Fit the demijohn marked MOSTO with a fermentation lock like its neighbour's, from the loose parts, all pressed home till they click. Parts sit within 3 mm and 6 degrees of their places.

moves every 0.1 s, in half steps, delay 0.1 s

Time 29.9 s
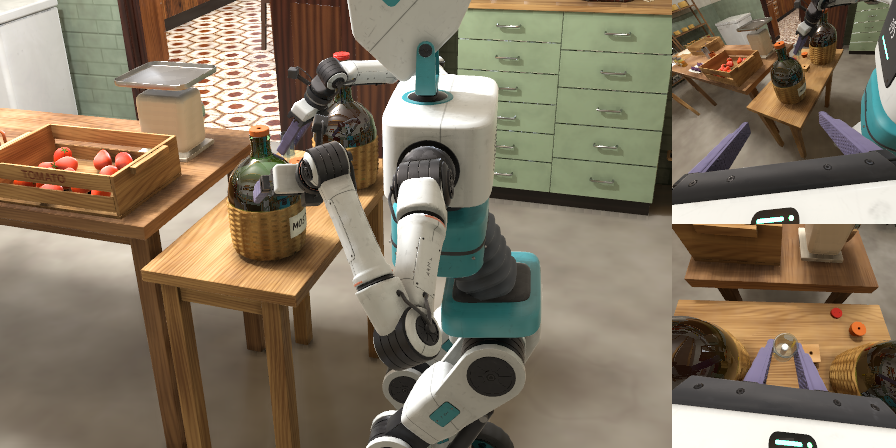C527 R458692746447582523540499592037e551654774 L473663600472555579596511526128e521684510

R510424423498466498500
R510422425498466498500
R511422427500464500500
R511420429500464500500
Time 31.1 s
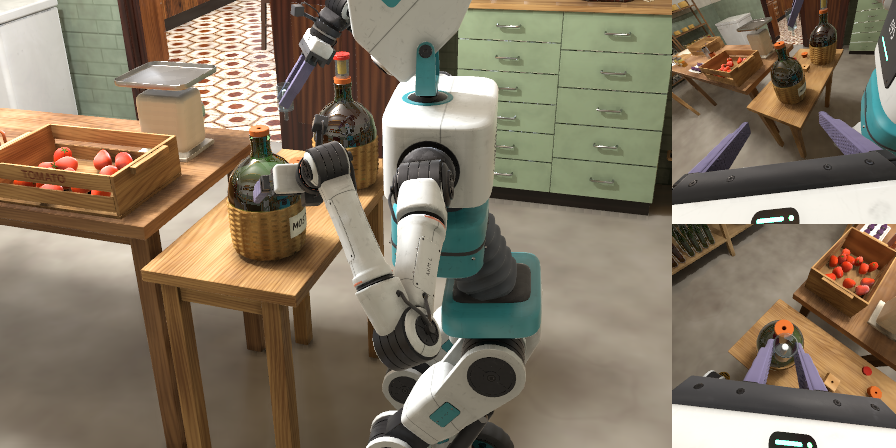C527 R461652709444582490482500598037e528642768 L473663600472555579596511526128e521684510

hold
hold
hold
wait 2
R467500496
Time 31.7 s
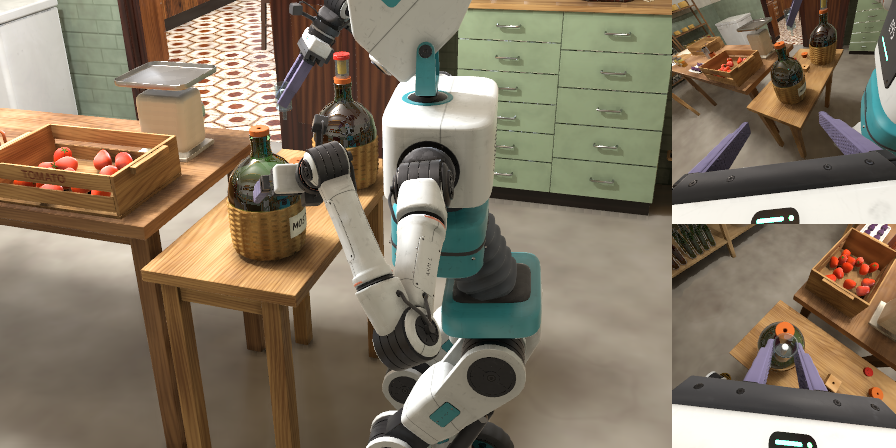C527 R460652709444582490482500598037e528642768 L473663600472555579596511526128e521684510

R435502490
R428508487
R443508490
R467508496
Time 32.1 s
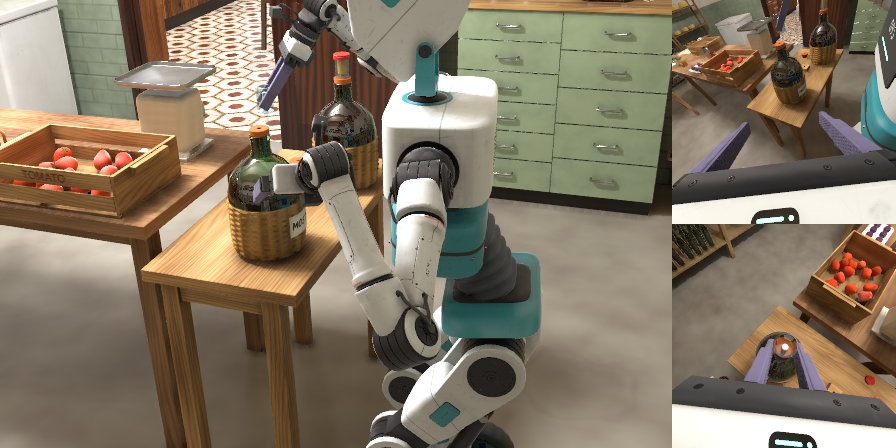C527 R446653707444582490482500598037e519642764 L473663600472555579596511526128e521684510

R484510499
R494512499500502502500
R498516500500506500500
R500518500500516500500
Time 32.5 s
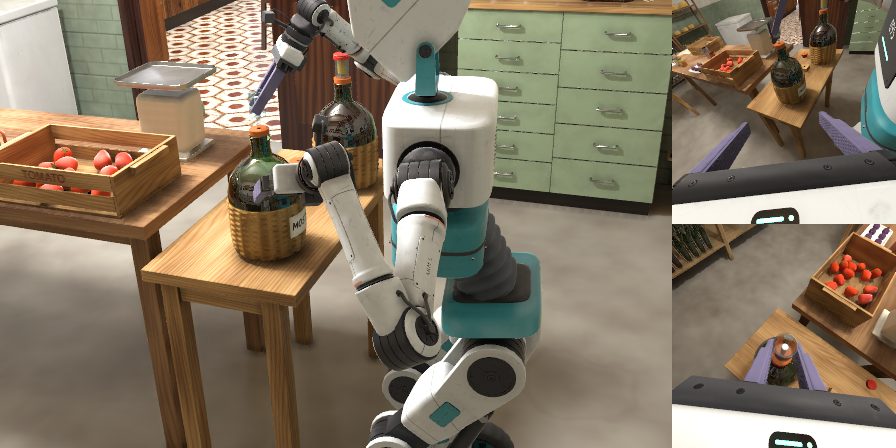C527 R445656707443582491484500599037e518644764 L473663600472555579596511526128e521684510

R500518502500524500500
R500516502502518500500
hold
hold
